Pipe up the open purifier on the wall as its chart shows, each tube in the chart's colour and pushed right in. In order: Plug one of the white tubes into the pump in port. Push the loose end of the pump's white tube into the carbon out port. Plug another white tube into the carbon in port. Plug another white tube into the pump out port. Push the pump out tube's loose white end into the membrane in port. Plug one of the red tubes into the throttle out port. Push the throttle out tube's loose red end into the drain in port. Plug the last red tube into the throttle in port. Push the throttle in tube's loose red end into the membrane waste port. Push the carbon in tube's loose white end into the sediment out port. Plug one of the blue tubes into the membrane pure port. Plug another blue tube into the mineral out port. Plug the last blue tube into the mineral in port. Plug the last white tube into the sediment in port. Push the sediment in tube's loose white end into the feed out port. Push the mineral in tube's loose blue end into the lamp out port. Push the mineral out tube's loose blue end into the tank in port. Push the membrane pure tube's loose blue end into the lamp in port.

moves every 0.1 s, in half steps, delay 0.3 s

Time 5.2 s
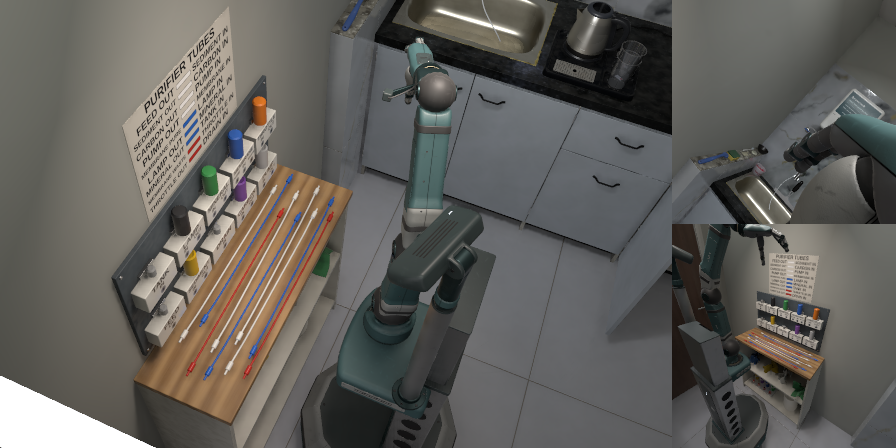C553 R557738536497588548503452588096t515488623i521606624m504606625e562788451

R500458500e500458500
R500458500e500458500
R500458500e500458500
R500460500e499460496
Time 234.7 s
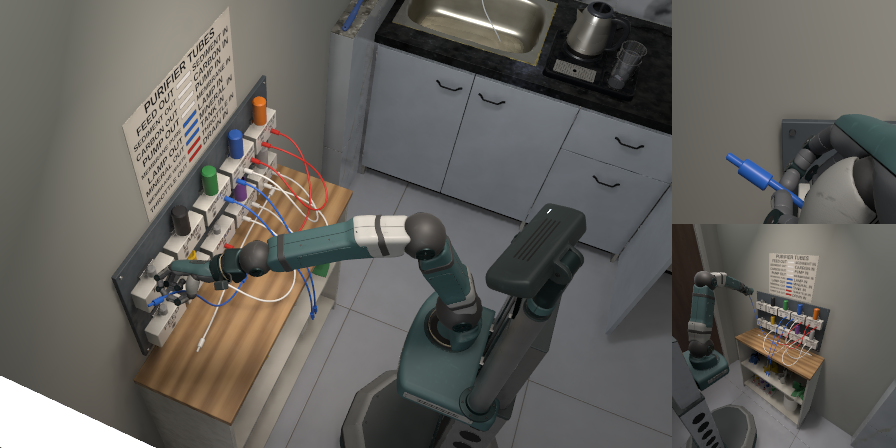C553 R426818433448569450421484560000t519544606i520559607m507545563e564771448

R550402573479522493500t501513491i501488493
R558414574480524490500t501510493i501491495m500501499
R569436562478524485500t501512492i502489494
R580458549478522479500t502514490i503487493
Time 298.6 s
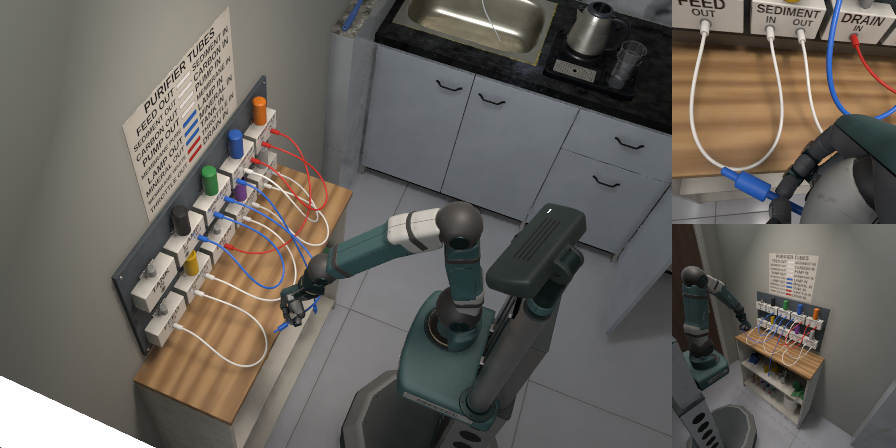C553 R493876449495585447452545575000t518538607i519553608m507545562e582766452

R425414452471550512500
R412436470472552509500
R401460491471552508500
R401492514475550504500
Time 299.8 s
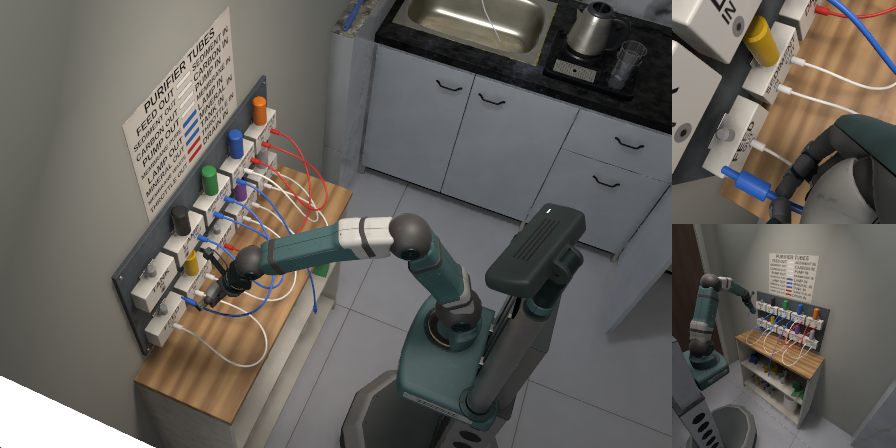C553 R437854447429553454517576562000t517538607i519553608m507545562e557775450

hold
hold
hold
hold
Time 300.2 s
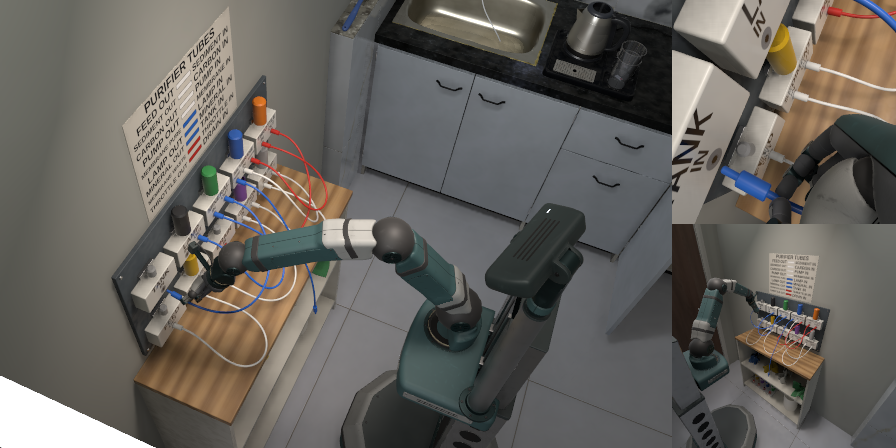C553 R429855450428553456519577561000t517538607i519553608m507545562e549781451

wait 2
R497502502
R494504505
R492506506500500500500
R492506506
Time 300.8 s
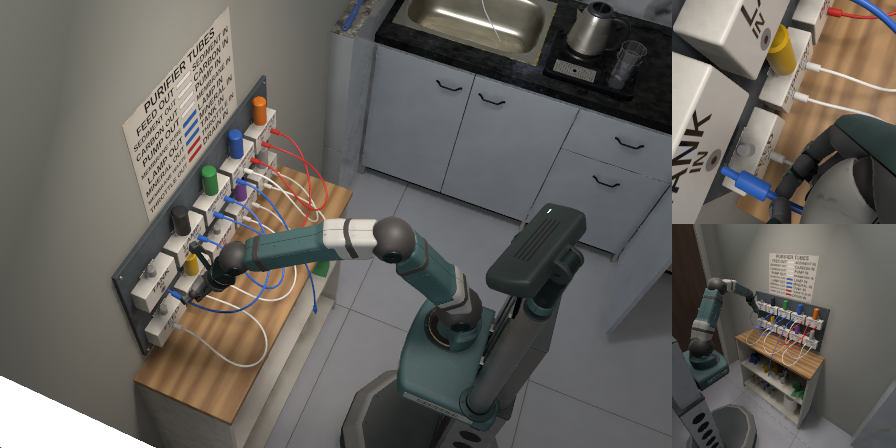C553 R429855451427553456519577561000t517538607i519553608m507545562e549781451

R491504507
R489502506500500500500
R491500505
R495494507
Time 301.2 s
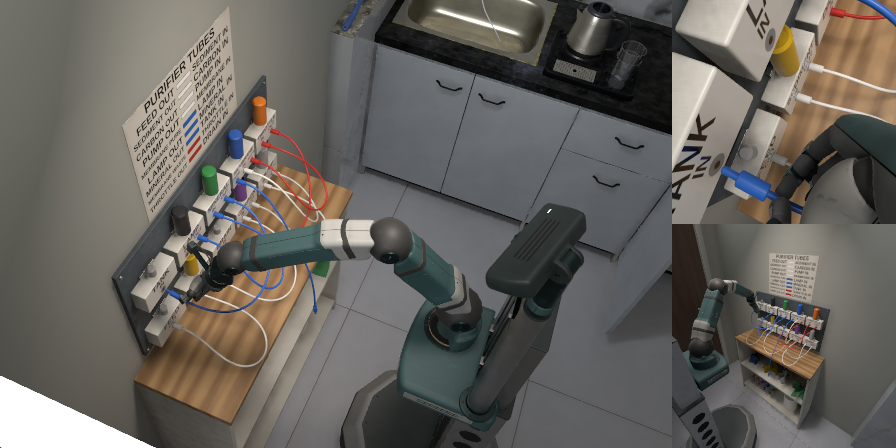C553 R427856452427553456519577561000t517538607i519553608m507545562e547782452

R498490507502500499500
R498492507
R494496505
R491498505
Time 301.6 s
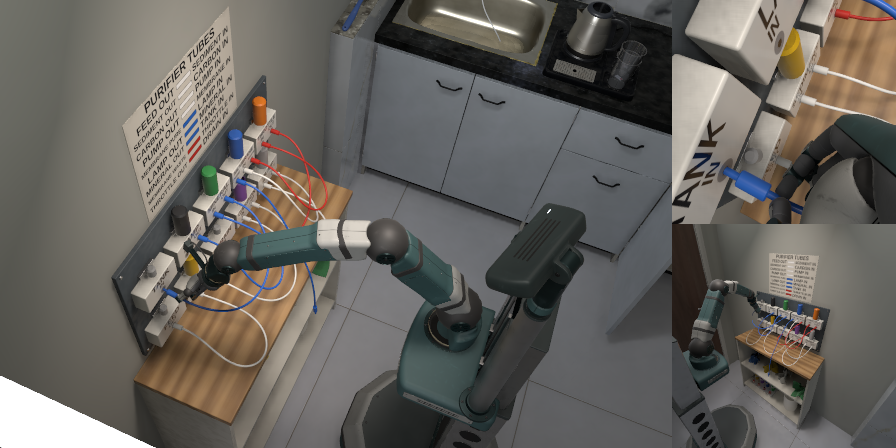C553 R426856453427553456519577561000t517538607i519553608m507545562e546783452

hold
hold
hold
R494502502t502516490i503485490
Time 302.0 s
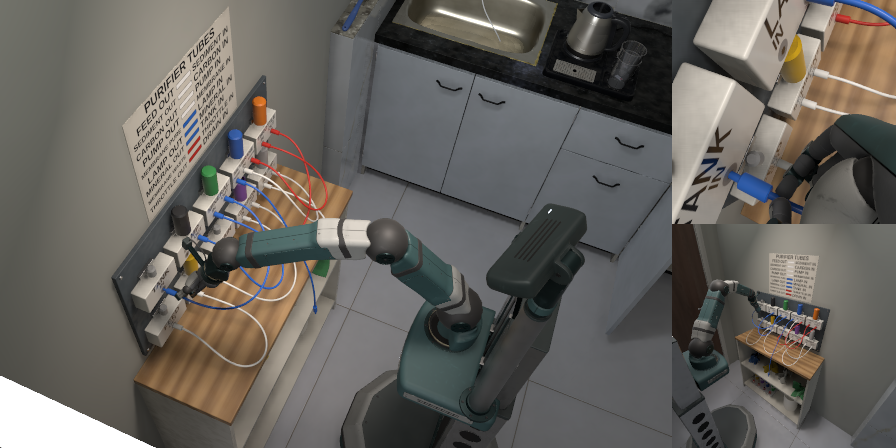C553 R425855453428554456519576562000t517538607i519553608m507545562e545783452

R492502503
R488502504t502517489i503485489
R485500504
R485502504
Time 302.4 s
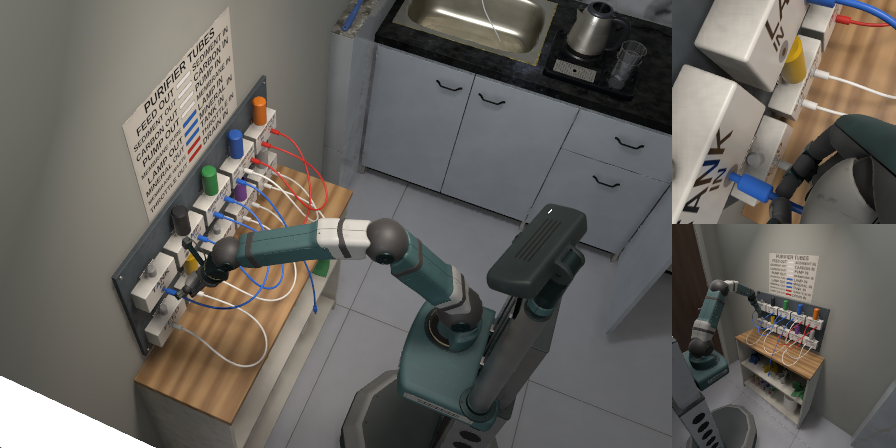C553 R425855454428554456519576562000t517538607i519553608m507545562e545783452

R485498504
R481500505
R478502504
R477502506t502516490
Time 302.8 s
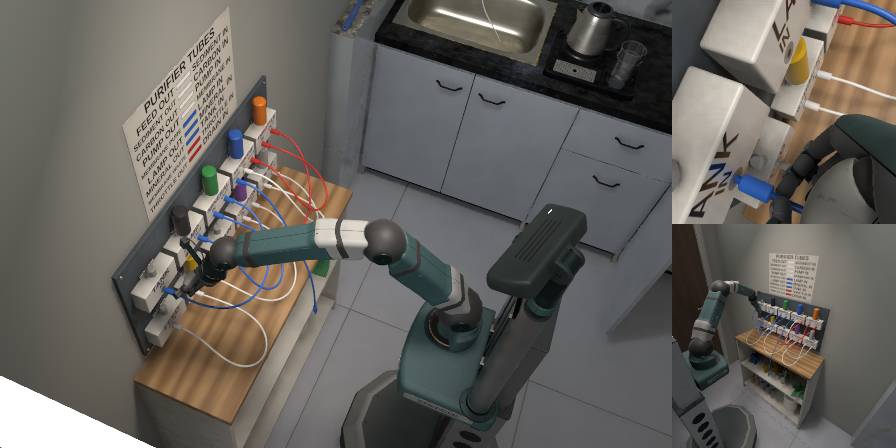C553 R424855454428554456520576562000t518538606i519553608m507545562e544785453

R475502507
R478502504
Ri503485491
hold
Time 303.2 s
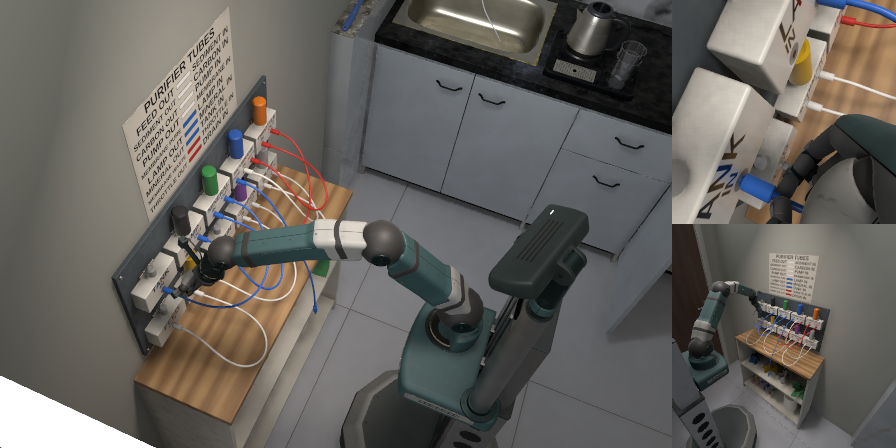C553 R422855455428554457519576562000t518538606i519554608m507545562e542786453

hold
R487500503t502515492i503486492m500500501
R496500501t501508496i501494496m500499505
R504496505t501498499i500504499m499499508
R512490509500500500500t500495500i499507500
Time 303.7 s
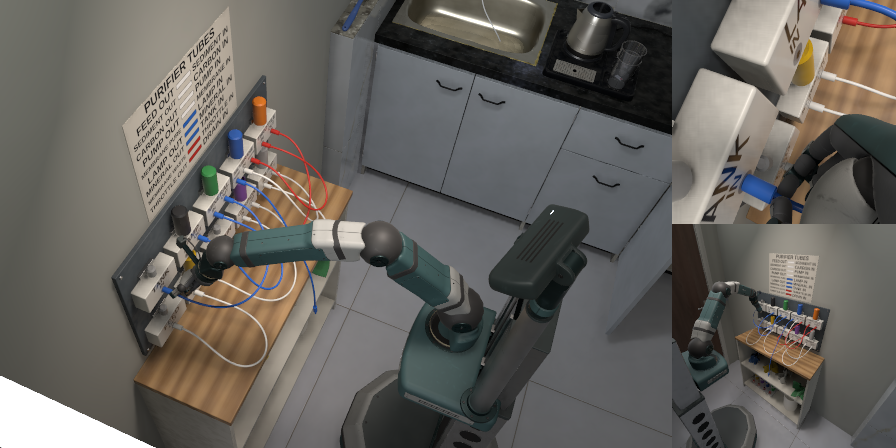C553 R422855455428554457520576562000t517538606i519554607m507545562e542786453

R521484514502500499500t501489502i499512500m500500504
R534476514505494496500t500491502i499509501m500500502
R553472509513474494500t500495500i499505500m500500502
R568472502524454491500m500500504
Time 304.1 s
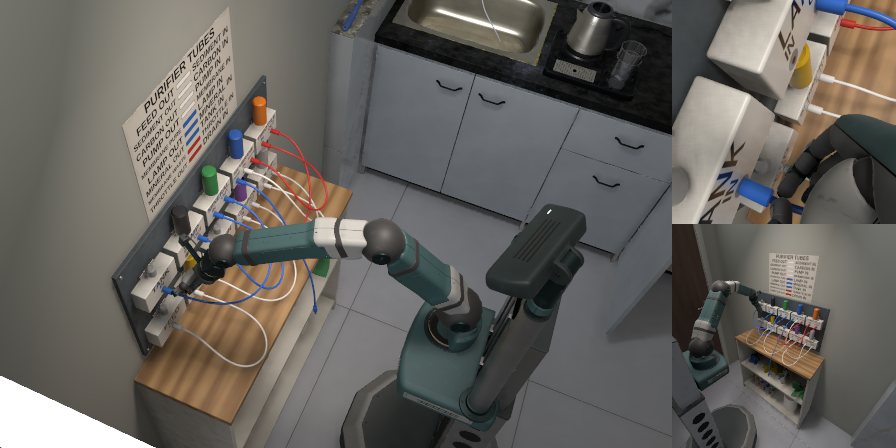C553 R423854456427554457520576562000t518537606i519557607m506544569e544784453

R576472499527444489500i500499500
R574472498526444487500m500500502
R571474500526444487500
R571476500526442487500
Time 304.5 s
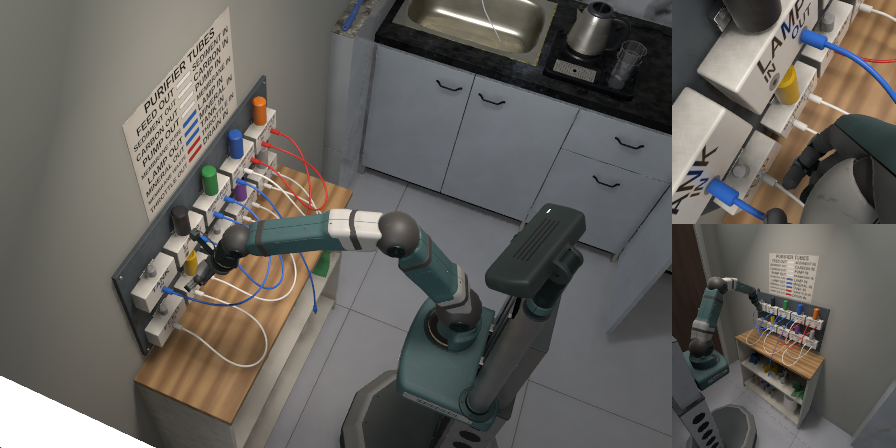C553 R434849458438561451510569572011t518529607i517565608m506544572e553778454

R575482502524440489500
R579488504523440487500
R586498509523442487500
R594512515521442488500
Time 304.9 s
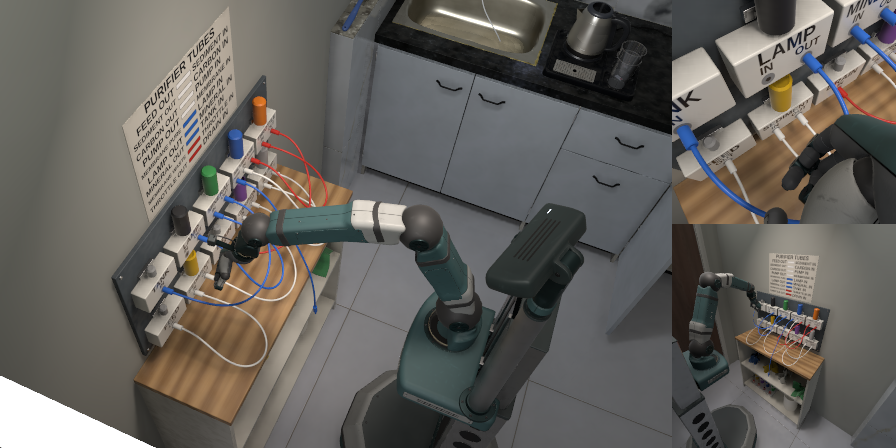C553 R451844458466575443482554582010t518529606i518565608m506544574e564772454

R599532526520446490500
R604550535519452488500
R602564542514460489500
R597572546514468492500
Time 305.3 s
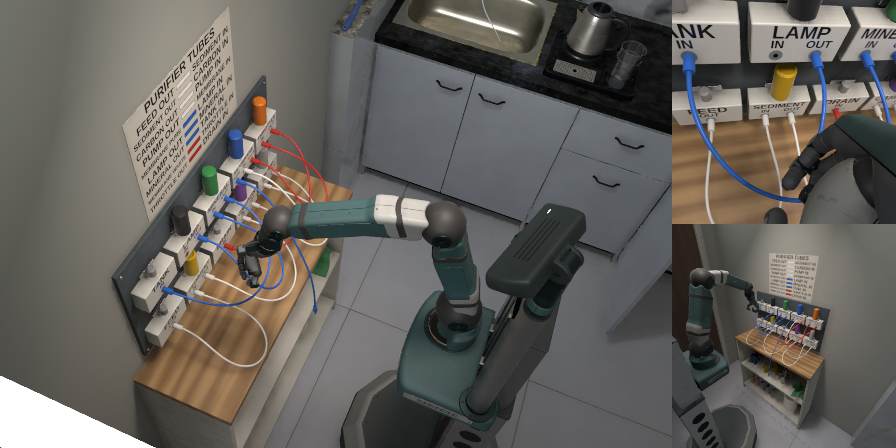C553 R471844460497586449451543576010t518529606i518564608m506544574e575767453

R594576548512472493500
R594578548511474491500
R592580550511474491500
R590584549512472493500
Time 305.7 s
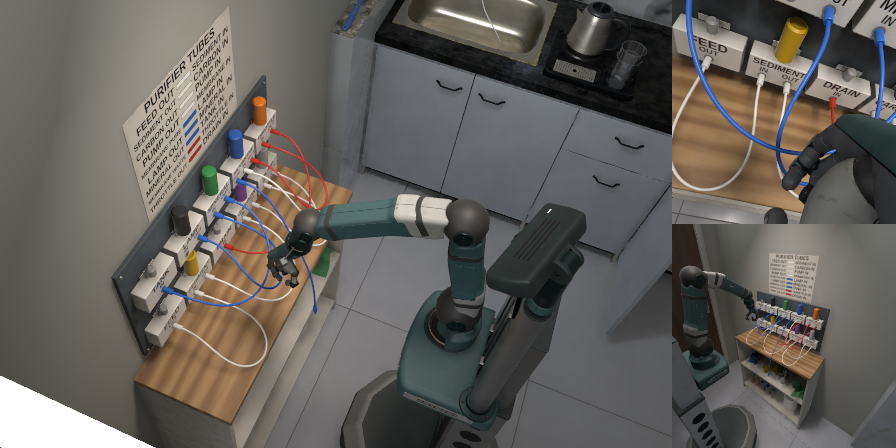C553 R493858468516591462432538563010t518529606i518564608m506544574e586765453

R580592549513468494500
R570600550516464498500
R553610545519458498500
R539618540523452500500
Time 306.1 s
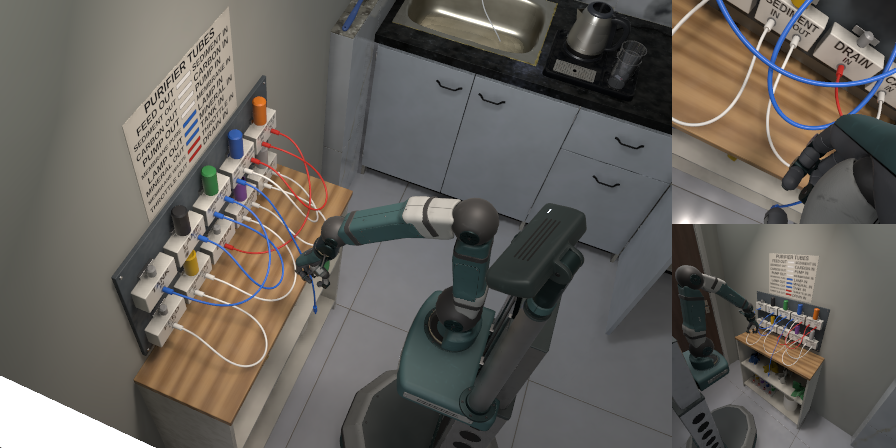C553 R513875479527593474423537551010t518529606i518564608m506544574e590764454

R521620537524446501500
R506620531528444503500
R497620528529442505500
R491618525531444504500
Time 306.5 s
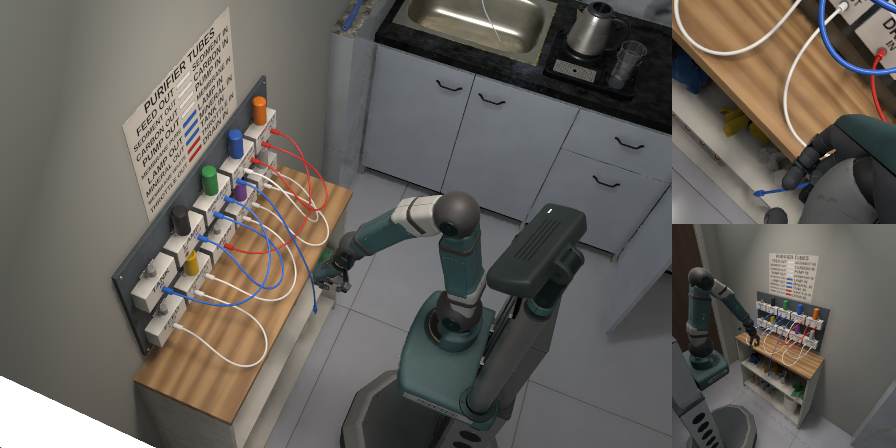C553 R525898488533594496411533530010t518529606i518564608m506544574e579767461

R487618523534444504500
R486618518536448507500
R485610517540456515500
R483600514543464525500
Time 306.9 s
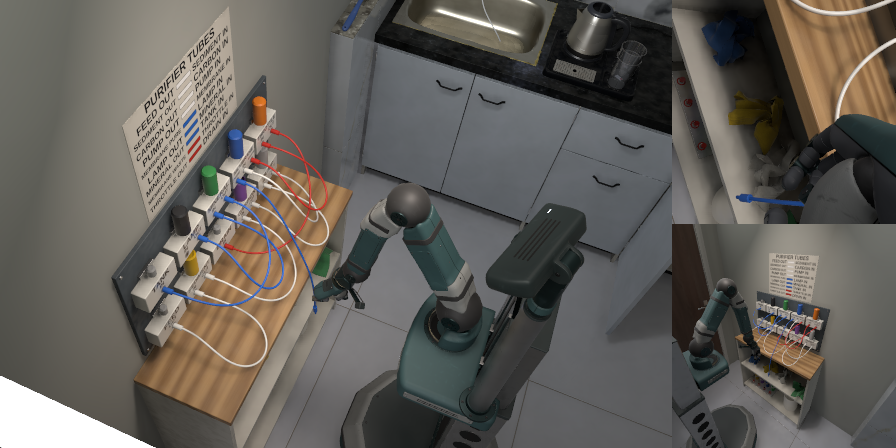C553 R525924496527592528404528497010t518529606i518564608m506544574e555781475

R482590509546472535500
R484580505545480544500
R484574502544486547500
R486568501542488543500
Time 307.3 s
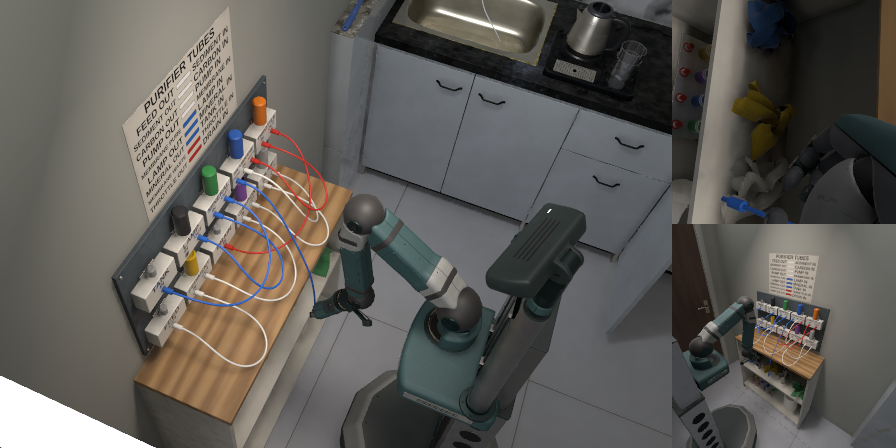C553 R521947501503581559406523473010t518529606i518564608m506544574e534808487

R492542499528494529500
R496516498510498513500
hold
hold
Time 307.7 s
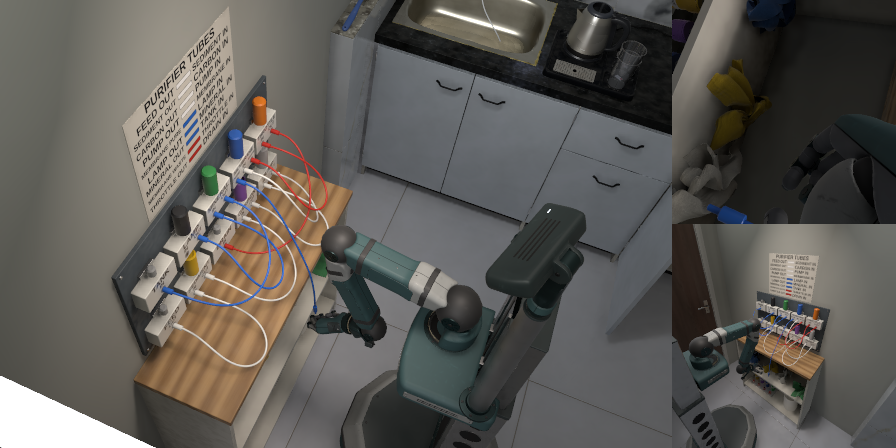C553 R517962503474555579406504466010t518529606i518564608m506544574e525848491

hold
hold
R491508525499504496500t500501500i500499500
R481514548497508492500t501505498i501495498m500500498
R481512553497510492500t500502499i500498499m500499500
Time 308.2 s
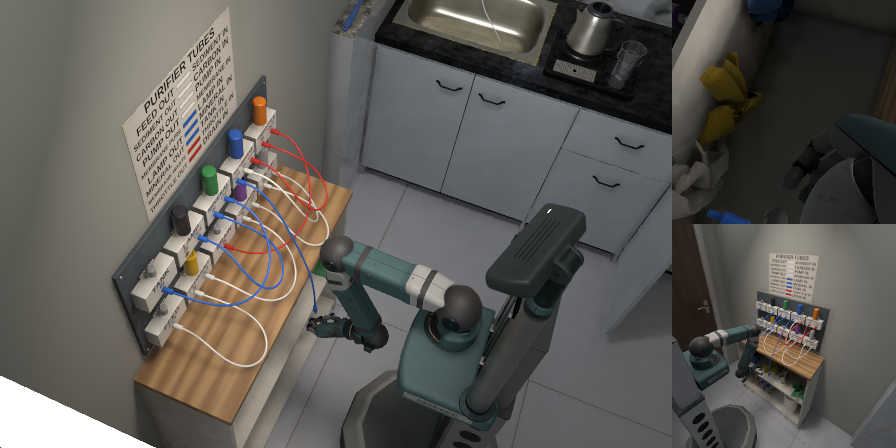C553 R516964503470550581406500465010t518529606i518564608m506544574e525854491

R487508545498508494500t500506498i501494498m500500498
R491504537498508497500t500500501i500499500m500500501
R490502533499506498500t500505498i501495498m500500499
R495500519500504500500t500499501i500500501m500500502
